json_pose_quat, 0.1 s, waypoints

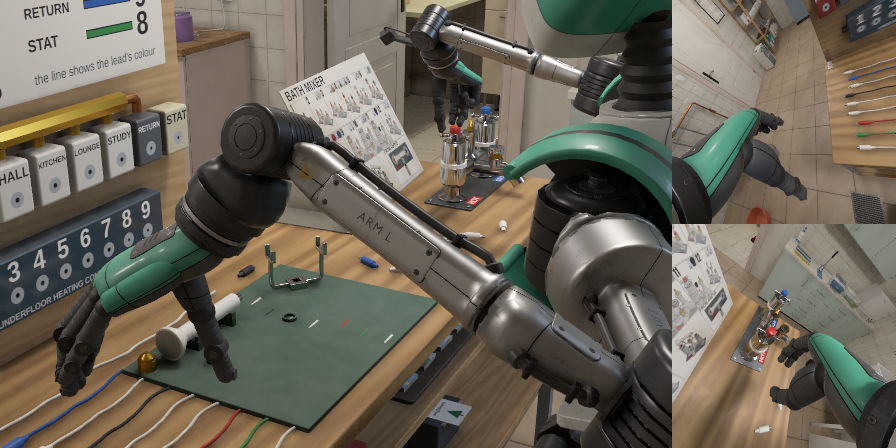R 501 -596 198, -1 0 -100, -13 -99 1, 39, tips 15 20 124, 24 74 125, 7 74 125, -10 40 66, -21 39 60. L 312 495 273, 1 0 -100, -88 -47 -1, 96, tips 15 12 123, 21 -106 124, 4 -106 125, -13 -107 122, -28 -104 102. Base. Camera -132 982 648, 46 -81 -36, -87 -49 0
{"right": {"position": [0.501, -0.596, 0.198], "rotation": [0.003, 0.998, -0.066, -0.003], "gripper": 0.039, "thumb": [0.015, 0.020, 0.124], "index": [0.024, 0.074, 0.125], "middle": [0.007, 0.074, 0.125], "ring": [-0.010, 0.040, 0.066], "little": [-0.021, 0.039, 0.060]}, "left": {"position": [0.312, 0.495, 0.273], "rotation": [0.002, -0.859, 0.512, -0.004], "gripper": 0.096, "thumb": [0.015, 0.012, 0.123], "index": [0.021, -0.106, 0.124], "middle": [0.004, -0.106, 0.125], "ring": [-0.013, -0.107, 0.122], "little": [-0.028, -0.104, 0.102]}, "base": [0.000, 0.000, 0.000]}

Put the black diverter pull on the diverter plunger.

{"right": {"position": [0.501, -0.597, 0.197], "rotation": [0.002, 0.997, -0.074, -0.006], "thumb": [0.014, 0.019, 0.125], "index": [0.023, 0.074, 0.126], "ring": [-0.010, 0.041, 0.066], "little": [-0.021, 0.039, 0.059]}, "left": {"position": [0.312, 0.494, 0.274]}, "base": [0.007, 0.042, 0.000]}
